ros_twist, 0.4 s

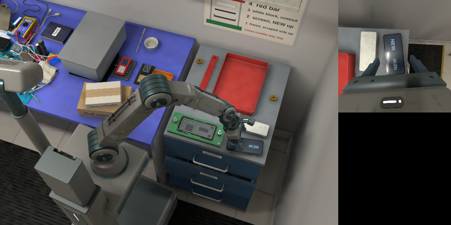R 382 -472 78, 9 -39 -91, -97 -23 0, 86. Base. Camera -461 -603 1689, 44 25 -86, 43 -90 -4

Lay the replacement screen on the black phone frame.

twist: {linear: {x: -0.005, y: -0.008, z: -0.017}, angular: {x: -0.01, y: -0.01, z: 0.01}}
gripper: {position: 0.086}
cmd_vel: {linear: {x: 0.000, y: 0.000}, angular: {z: 0.000}}
